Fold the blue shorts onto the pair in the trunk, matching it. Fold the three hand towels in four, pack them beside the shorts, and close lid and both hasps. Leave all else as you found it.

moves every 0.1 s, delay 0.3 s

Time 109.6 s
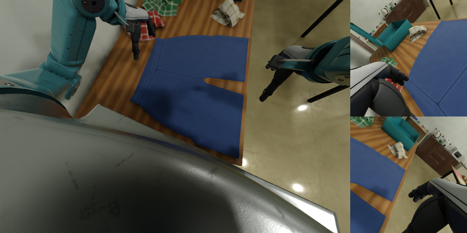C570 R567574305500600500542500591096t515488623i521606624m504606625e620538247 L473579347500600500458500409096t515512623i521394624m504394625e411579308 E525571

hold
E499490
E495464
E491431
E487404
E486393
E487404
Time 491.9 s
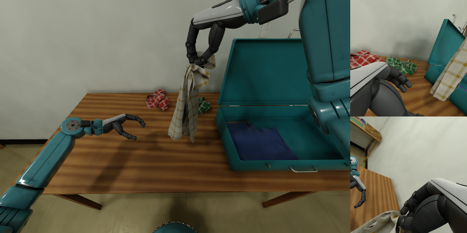C545 R513530335480597517425474561000t515537623i521554624m504551625e589542299 L460602333586542473470500405059t515490624i521416625m504416625e396594253 E500546

L517501507498505496500t500496500i500505500m500505500
L519501507498505495500t500496500i500503500m500503500
L520502507498506495500
L521502506498506495500t500496500
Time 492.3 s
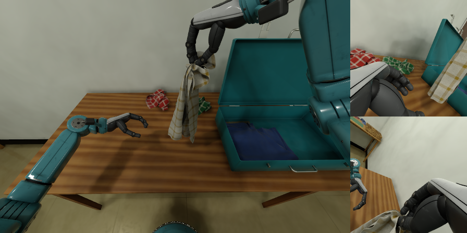C545 R513530335480597517425474561000t515537623i521554624m504551625e589542299 L464602334587539468466499406043t515484624i521426626m504426625e399594256 E500546

L521502505498506495500t500496499i500504499m500502499
L520502503498506495500t500499500i500501500m500500501
L520502503498506495500t500499500m500500501
L521503502498506495500i500498500m500499500
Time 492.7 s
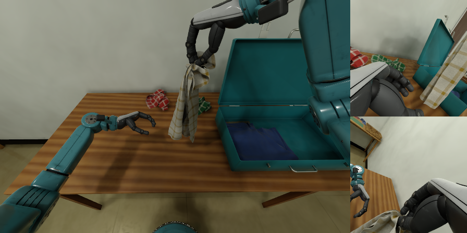C545 R513530335480597517425474561000t515537623i521554624m504551625e589542299 L473603337586531460458499409037t515480624i521428626m504428625e406595263 E500546

L521503502498506495500i500499500
L520503500498505497500
L520503497499503499500
L519504493
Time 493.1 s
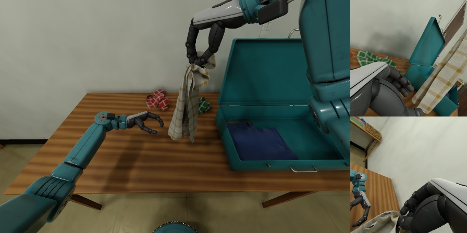C545 R513530335480597517425474561000t515537623i521554624m504551625e589542299 L481604338584523451450500413036t515479624i521428625m504428625e414596269 E500546

L517504490
L514504489
L511504490
L509503492
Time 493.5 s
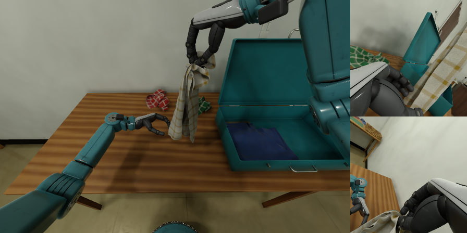C545 R513530335480597517425474561000t515537623i521554624m504551625e589542299 L490605336583521448447500416036t515478624i521428625m504427625e420596272 E500546

L507502494
hold
L501500498
L500500499
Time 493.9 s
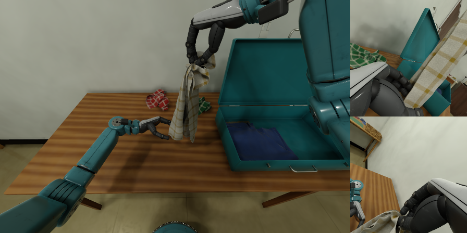C545 R513530335480597516425474561000t515537623i521554624m504551625e589542299 L494606332583521448447500415036t515478624i521428625m504427625e421599268 E500546

hold
hold
hold
hold
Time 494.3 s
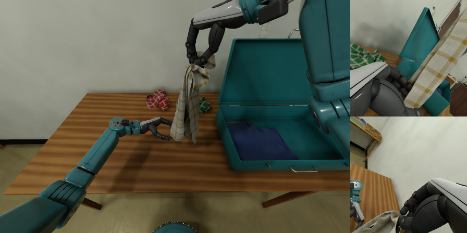C545 R513530335480597516425474561000t515537623i521554624m504551625e589542299 L495606331583521448447500415036t515478624i521428625m504427625e421599268 E500546

hold
hold
Lt500498500i500503500m500502500
L500501499t500495500i500505500m500504500
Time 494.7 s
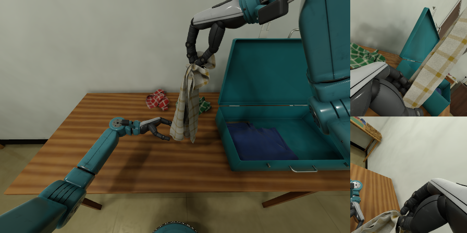C545 R513530335480597517425474561000t515537623i521554624m504551625e589542299 L495606331583521448447500415036t515478624i521428625m504427625e421599268 E500546

L500501497i500505500
L500501496t500496500i500505500m500504500
L500501496t500496500i500505500m500504500
L500501497i500505500m500504500
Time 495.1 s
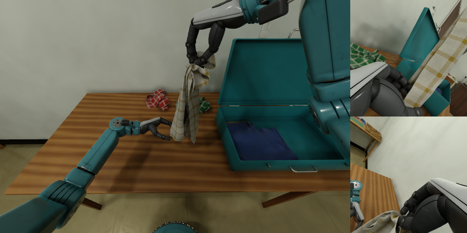C545 R513530335480597517425474561000t515537623i521554624m504551625e589542299 L495607331583521448447500415030t516476624i521431625m504430625e421599267 E500546

L500500498500500499500t499496500i500505500m500504500
L500500498t499496500i500505500m500504500
Li500505500m500504500
Lt500496500i500505500m500504500
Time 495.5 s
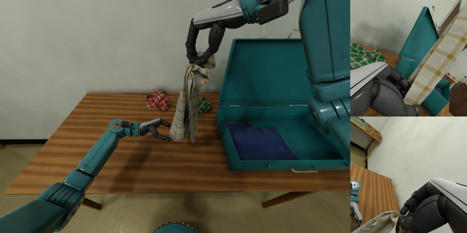C545 R513530335480597516425474561000t515537623i521554624m504551625e589542299 L495607329583521448447500415021t516471624i521437625m504435625e420600266 E500546

Lt500496500i500505500m500504500
Lt500496500i500506500m500504500
Lt500496500i500506500m500504500
Lt500496500i500506499m500504500
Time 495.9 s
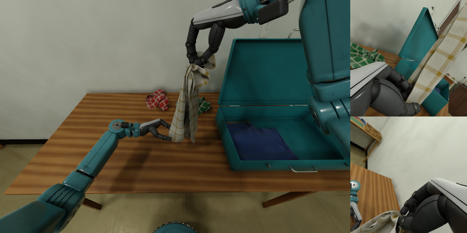C545 R513530335480597516425474561000t515537623i521554624m504551625e589542299 L495607329583520448447501415011t515467624i521443626m504439625e420600266 E500546

Lt500496500i500506499m500504500
Lt500495500i500505499m500504500
Lt500494500m500504501
Lt500493499m500505500
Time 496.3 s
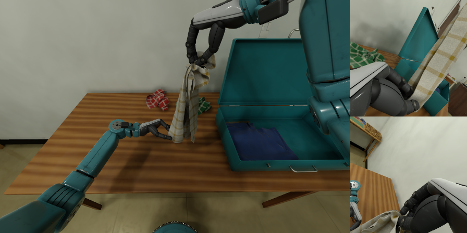C545 R513530335480597517425474561000t515537623i521554624m504551625e589542299 L495607329583520448447501415002t515463625i521448626m504444625e420600266 E500546

Lt500498499i500503499m500505500
Lt500495499m500502499
Lt501491498i499507498m500502499
Lt501486496i498509497m500502498
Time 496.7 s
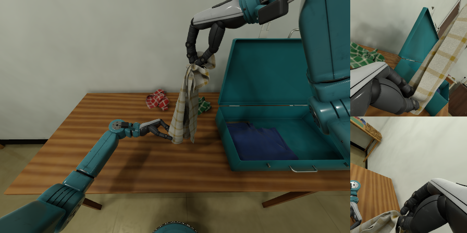C545 R513530335480597517425474561000t515537623i521554624m504551625e589542299 L495607329583520448447501415000t515462626i522448626m504448626e420600266 E500546

Lt501486495m500503498
hold
Li499510496
hold
hold
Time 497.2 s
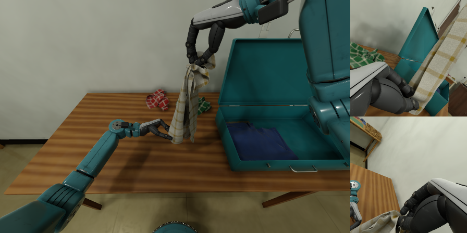C545 R513530335480597517425474561000t515537623i521554624m504551625e589542299 L495607329583520448447501415000t514462626i521448626m504449625e420600266 E500546

Lt502486496
hold
hold
hold
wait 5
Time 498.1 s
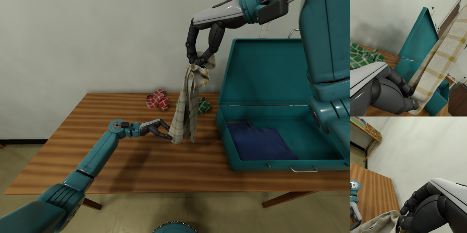C545 R513530335480597517425474561000t515538623i521554624m504551625e589542299 L495607329583520448447501415000t514461625i521448626m504449625e420600266 E500546

hold
hold
R503500500499501501500 L496493500501499503500
R506501499498501501500 L491485500502498505500
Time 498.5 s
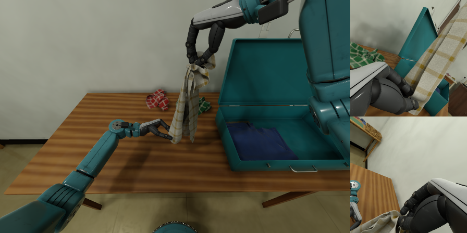C545 R513530335480597517425474561000t515538623i521554624m504551625e589542299 L495607329583520448447501415000t514461625i521448626m504449625e420600266 E500546

R509502498497501501500 L486477501504496508500
R511503498496502502500 L484472501505496510500
R511505498495502502500 L483469501506496511500
R511507498495502502500 L482468501506495510500
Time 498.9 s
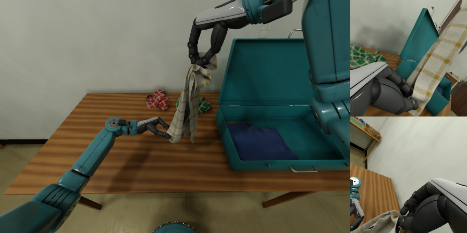C545 R515530335479597515426475562000t515537623i521554624m504551625e590542299 L492603329583526450448500414000t514461625i521448626m504449625e418600265 E500546

R508507498495502502500 L482468501505495510500
R506508497495502502500 L483469501505496511500
R504509498495501501500 L484468501505496511500
R502509498495501502500 L485468501505496511500
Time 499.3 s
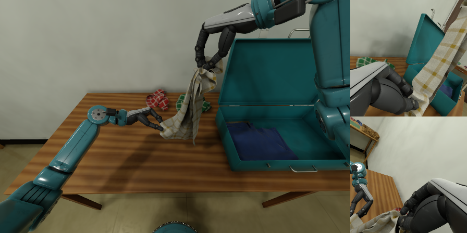C545 R519532334477597509429477566000t515537623i521554624m504551625e593544297 L485591330581542459455499411000t514461625i521448626m504449625e407595266 E500546

R501511498494502502500 L484468501505497512500
R500513497494502503500 L483469502505497512500
R500514498495501503500 L483469502505497512500
R501515498495501503500 L484469501505498512500
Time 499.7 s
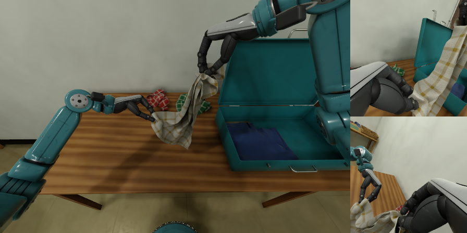C545 R521536333474596502431480569000t515537623i521554624m504551625e595547296 L478578331575558467461499408000t514461625i521448626m504449625e399586269 E500546

R501517498495501503500 L485468501505498512500
R500519498495501503500 L487468501504497513500
R500520499495502503500 L489467502504496513500
R501521500494502503500 L492466502505497513500
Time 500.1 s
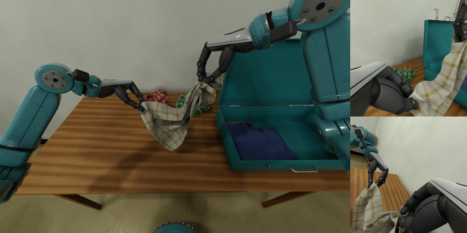C545 R521542331470595495433482572000t515538623i521554624m504551625e596552294 L470565332564573475464499407000t514461625i521448626m504449625e394576275 E500546

R500522500494502503500 L496465502505497513500
R498522500493503504500 L500465502504497514500
R494523501493504505500 L502464502504496514500
R490524501493504506500 L504464502504496513500
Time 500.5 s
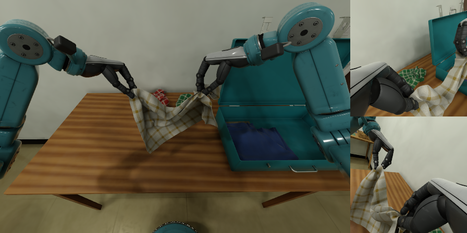C545 R521551331466593488436485575000t515538623i521554624m504551625e598558291 L466552333550585483469499405000t514461625i521448626m504449625e393563283 E500546

R485525500493504507500 L504465502504496513500e513454515
R483525500493504506500 L505466503504497513500e509449509
R483524500493503505500 L505469502503497512500e508450504
R485521501494503505500 L506473502503497510500e510457502
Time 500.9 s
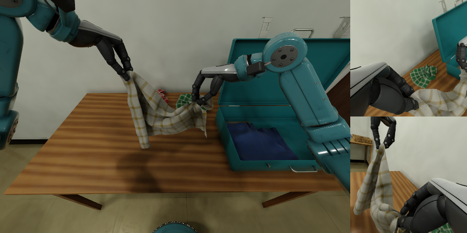C545 R517560331458589481441489580000t515538623i521554624m504551625e598566288 L466537334533594490475499403000t514461625i521448626m504449625e398547292 E500546

R488516501496502504500 L505479501502498508500e510467501
R491512500497502502500 L504485501502498506500e509478501
R494507500 L502491501e505487500
hold
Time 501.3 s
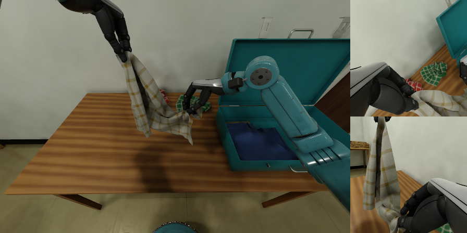C545 R510570331450583475445492583000t515538623i521554624m504551625e595573286 L468525335517598496479499402000t514461625i521448626m504449625e402527294 E500546

hold
R501500500500500501500
hold
R500500500500500500500
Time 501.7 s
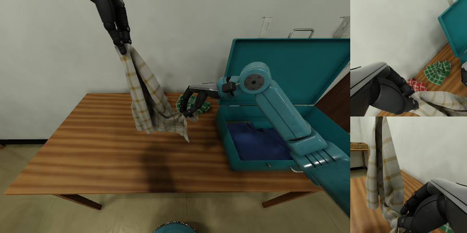C545 R508572331449582474446493584000t515538623i521554624m504551625e594575285 L468522335513599497481500402000t514461625i521448626m504449625e404521294 E500546

hold
hold
hold
hold
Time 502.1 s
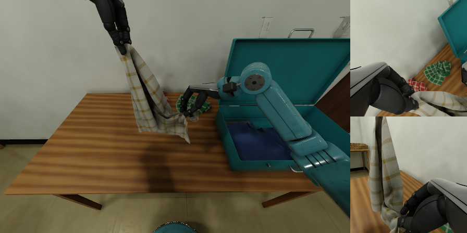C545 R508572331448582474446493584000t515538623i521554624m504551625e594576285 L468522335513599497481500402000t514461625i521448626m504449625e404521294 E500546

R500501500499500501500
R499503500t500500499i500503501m500504500
R498505500498501502500t500488501i500515502m500512500
R498505500498501502500t500478501i500523501m500524501
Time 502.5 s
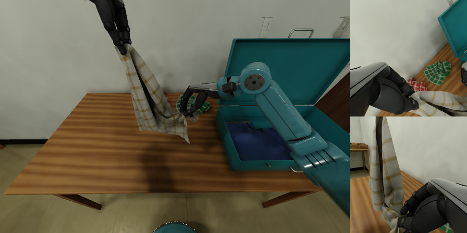C545 R508572331448582474446493584000t515538623i521554624m504551625e594575285 L468522335514599497481500402000t514461625i521448626m504449625e404521294 E500546

R499504500498501502500t500478501i500521500m500525500
R499504500498500502500
R498504500498500502500
R498504500499501502500i500502500
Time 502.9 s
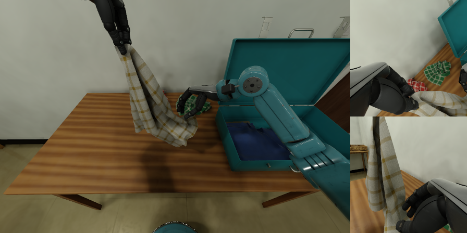C545 R508574331446579472447494585029t515524624i521571626m504567626e594577284 L468522335514599497481500402000t514461625i521448626m504449625e404521294 E500546

R499504500498501502500
R499505500498501502500
R498504500498500503500
R498504500
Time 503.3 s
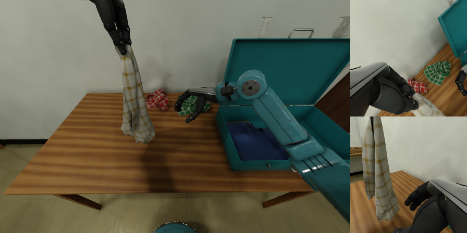C545 R507575331443577471448494585050t515514624i521579625m504579625e593578283 L468522335514599497481500402000t514461625i521448626m504449625e404521294 E500546

R499503500499500501500
hold
hold
hold
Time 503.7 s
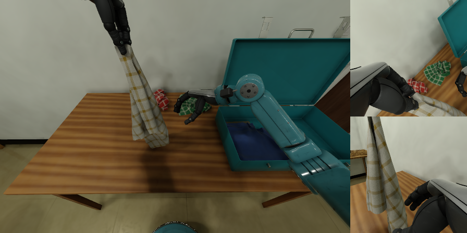C545 R506577330441575469448495586050t515514624i521579625m504579625e593580282 L468522335514599497481500402000t514461625i521448626m504449625e404521294 E500546

hold
R503503500498502503500
R506508500496503506500
R508512501494503510500
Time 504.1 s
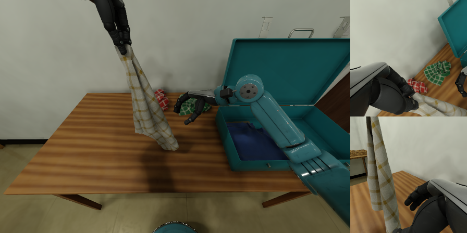C545 R506577330441574469449495586050t515514624i521579625m504579625e593580282 L468522335514599497481500402000t514461625i521448626m504449625e404521294 E500546

R510515501493504512500
R511517500492505513500
R510518500491505514500
R510518500491504514500
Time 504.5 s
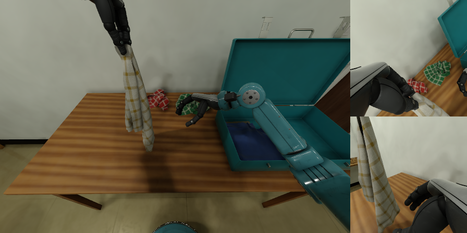C545 R508580331432566467453496588050t515514624i521579625m504579625e594584278 L468522335514599497481500402000t514461625i521448626m504449625e404521294 E500546

R510517500492504513500
R508513500494503510500
R505508500496502507500
R502504500498501503500
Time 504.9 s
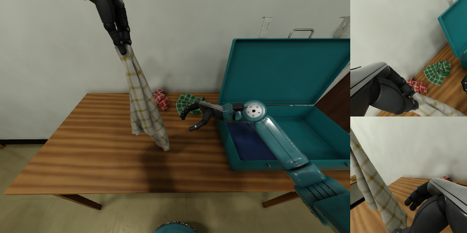C545 R512587331419546465459498591050t515514624i521579625m504579625e596591268 L468522335514599497481500402000t514461625i521448626m504449625e404521294 E500546

hold
hold
hold
hold
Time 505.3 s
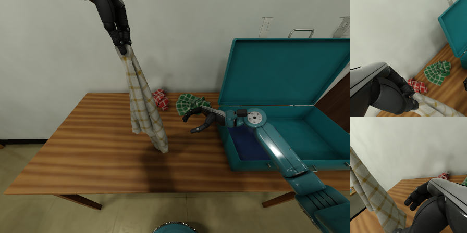C545 R514590331414538465462499592050t515514624i521579625m504579625e595594263 L468522335514599497481500402000t514461625i521448626m504449625e404521294 E500546

hold
hold
hold
hold
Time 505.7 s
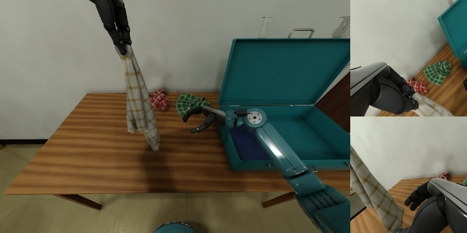C545 R514590331414538465462499592050t515514624i521579625m504579625e596594263 L468522335514599497481500402000t514461625i521448626m504449625e404521294 E500546

hold
hold
hold
hold
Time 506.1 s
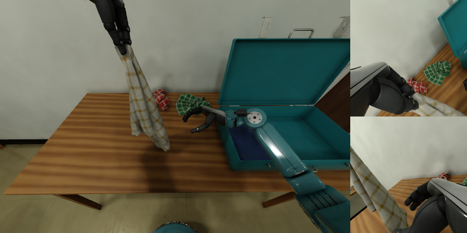C545 R514590331414538465462499592050t515514624i521579625m504579625e596594263 L468522335514599497481500402000t514461625i521448626m504449625e404521294 E500546

hold
hold
hold
hold
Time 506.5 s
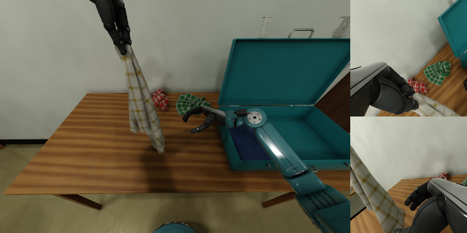C545 R514590331414538465462499592050t515514624i521579625m504579625e596594263 L468522335514599497481500402000t514461625i521448626m504449625e404521294 E500546

hold
hold
L500498500501503502500
L500496501502507504500e500492498
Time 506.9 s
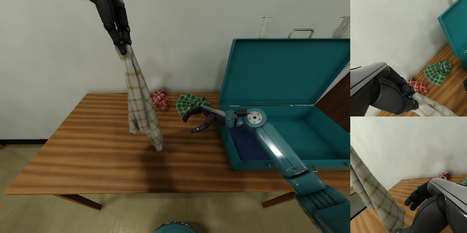C545 R514590331414538465462499592050t515514624i521579625m504579625e596594263 L468522335514599497481500402000t514461625i521448626m504449625e404521294 E500546

L501494501503510506500e498487496
L500493500504512507500e498488495
L500493500504513508500e501492498
L500493500504513509500e504493500
